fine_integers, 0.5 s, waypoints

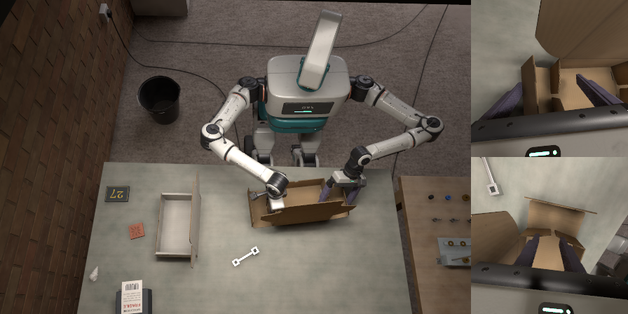R 508 -157 86, 2 0 -100, -99 -15 -2, 48. L 503 110 54, 49 -25 -84, 10 -94 34, 127. Base. Camera 895 -318 1518, -39 1 -92, 2 100 1
50776,-15733,8555,-23768,20342,-160,4800,50263,10993,5354,27345,2636,6966,12709,0,0,0

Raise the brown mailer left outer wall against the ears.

50801,-15909,7486,-23874,20435,25,4824,50770,7094,10516,25048,3088,6631,11587,-3,-5,-2
